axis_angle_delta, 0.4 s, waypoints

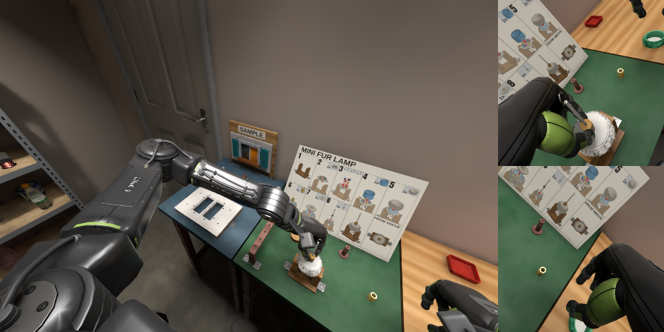R 360 -250 166, -1 1 -100, 100 6 -1, 14, tips 15 26 124, 15 67 126, 6 44 74, -10 40 66, -21 39 59. L 395 -8 136, -18 -21 -96, -75 66 0, 5, tips 16 -32 124, 16 -59 126, 7 -45 62, -10 -43 56, -22 -42 51. Base. Camera 99 39 634, 71 36 -61, 46 -89 0

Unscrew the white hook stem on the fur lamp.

right position: 0.0 0.0 0.0; rotation: -0.97 -0.24 0.03 0.1; gripper: 1.5; thumb: 0.0 0.0 0.0; index: -0.1 0.1 0.0; middle: 0.0 0.0 -0.1; ring: 0.0 0.0 0.0; little: 0.0 0.0 0.1
left position: 0.0 0.0 -0.2; rotation: 0.03 0.01 1.00 15.7; gripper: 0.0; thumb: 0.2 -1.3 -0.4; index: 0.2 1.4 -0.4; middle: 0.0 0.0 0.1; ring: 0.0 0.1 0.0; little: 0.1 0.1 0.0
base: 0.0 0.0 0.0
